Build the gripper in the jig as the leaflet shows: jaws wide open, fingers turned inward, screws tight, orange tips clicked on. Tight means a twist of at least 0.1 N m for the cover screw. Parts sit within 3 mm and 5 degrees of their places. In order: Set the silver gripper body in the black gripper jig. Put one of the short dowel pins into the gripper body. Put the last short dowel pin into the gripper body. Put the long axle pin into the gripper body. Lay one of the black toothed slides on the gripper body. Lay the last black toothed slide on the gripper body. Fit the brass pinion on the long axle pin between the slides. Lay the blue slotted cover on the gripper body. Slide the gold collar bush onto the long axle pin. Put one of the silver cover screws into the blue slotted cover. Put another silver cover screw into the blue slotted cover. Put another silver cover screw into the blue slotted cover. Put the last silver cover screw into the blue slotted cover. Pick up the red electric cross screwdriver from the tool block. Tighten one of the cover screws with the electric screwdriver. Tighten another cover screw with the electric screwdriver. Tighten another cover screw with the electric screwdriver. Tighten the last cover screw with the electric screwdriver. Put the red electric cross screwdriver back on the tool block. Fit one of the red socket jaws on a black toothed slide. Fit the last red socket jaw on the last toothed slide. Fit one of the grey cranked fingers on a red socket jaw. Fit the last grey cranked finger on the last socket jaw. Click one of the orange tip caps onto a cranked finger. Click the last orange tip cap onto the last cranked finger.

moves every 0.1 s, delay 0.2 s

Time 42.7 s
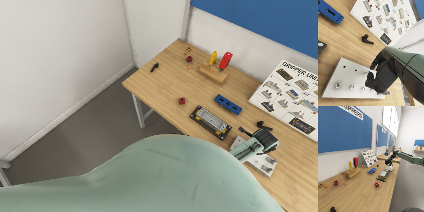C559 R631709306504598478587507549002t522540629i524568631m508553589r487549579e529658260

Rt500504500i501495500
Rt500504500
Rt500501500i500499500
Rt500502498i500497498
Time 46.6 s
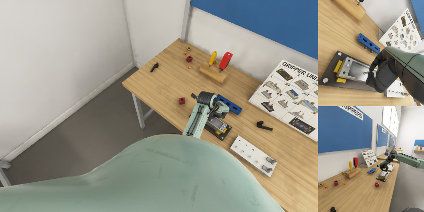C559 R579704350504597478587507549000t522543629i525564631m508554576r487551567e514659269

R500505500
R500505500
R500504500
R500502500
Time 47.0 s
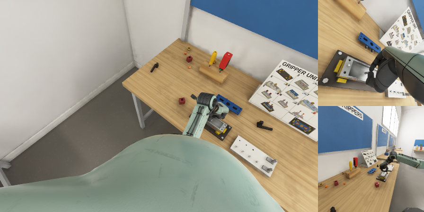C559 R579706350504597478587507549000t522543629i525563631m508554576r487551567e514659268

hold
hold
Rt500504498i500497498
Rt500501500i500499500
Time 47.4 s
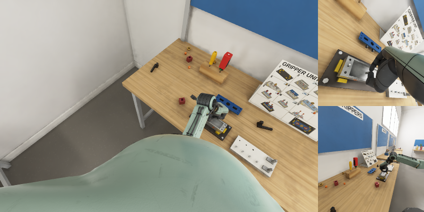C559 R579706350504597478587507549000t522543629i525563631m508554576r487551567e514659268

Rt500499500i500501500
hold
Rt500498500i500502500
Rt500498500i500502500
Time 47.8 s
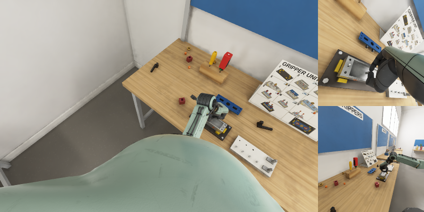C559 R579706350504597478587507549000t522542629i525564631m508554576r487551567e514659268

Rt500495500i499507500m500499504r500499504
Ri499508500m500498508r500499506
Rm500498509r500499506
Rt500501500m500500507r500499507
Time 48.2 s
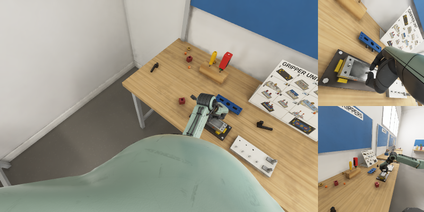C559 R579707350504597478587507549003t522539629i524569631m508553578r487550570e514659268

R500498500m500501505r500499506
R500495500i500500499m499501504
R500492500r500499502
R500491500
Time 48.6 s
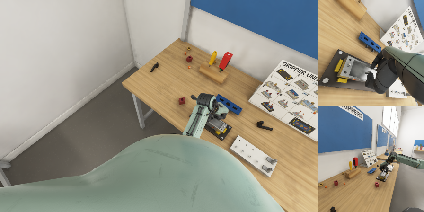C559 R579706350504597478587507550005t522539629i524573631m508552587r487549578e514659268

R503490500
R508488500500501500500
R521489499500503500500
R539494499499505500500
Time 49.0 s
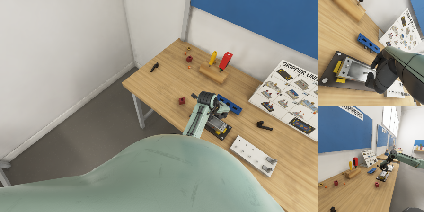C559 R580702350504598478587507549005t522539629i524573630m507553589r487548579e515659270

R552498499499507500500
R559499498500508500500
R561499498501508500500
R561499498501508499500
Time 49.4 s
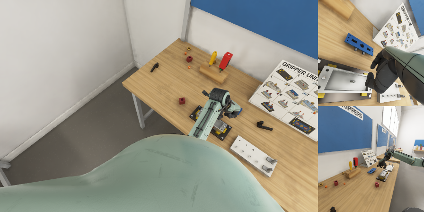C559 R599699350502597477591508541005t522539629i524573630m507553589r487548579e526654278

R556499498500508499500
R549499498500507499500
R539499499500505498500
R528500499501503498500
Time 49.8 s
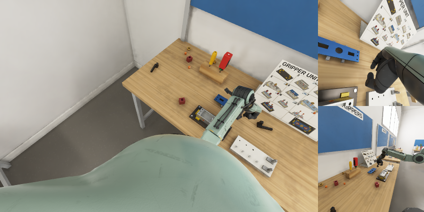C559 R624699349498597477595509530005t522539629i524573630m507553589r487548579e541645287

R516500499501502499500
R506500500
hold
R499500500
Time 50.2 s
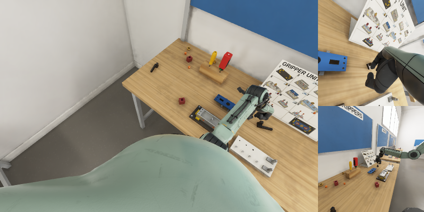C559 R635699348498597477596508525005t522539629i524573630m507553589r487548579e547641289

hold
hold
Rt500499501i499502503
Rt501493509i497512513
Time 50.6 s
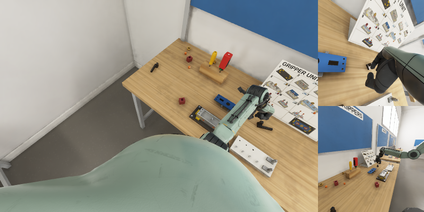C559 R635699348499597478596507526006t522539629i524574631m507553589r487548579e546642289

Rt501476518i496531519
Rt502458518i497542514
Rt500462510i499535504
Rt497473500i500516498
Rt496488497i500506498
